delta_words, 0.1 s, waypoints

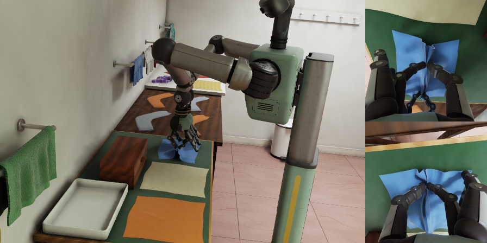R 55 712 1768, -1 100 -1, 100 1 -9, 0, tips 0 -9 146, 23 78 145, 0 8 148, -23 87 141. L 34 678 1606, 0 100 0, -100 0 9, 0, tips 0 10 144, 23 -87 141, 0 -7 145, -23 -78 145. Base. Camera 733, 3 33 94, 100 -8 0

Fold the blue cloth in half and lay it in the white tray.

R up 20 ccw 1 tipleft 1t500516492i500499500m500474485r500502499 L right 0t500492496i500498499m500513494r500500500 B500501500
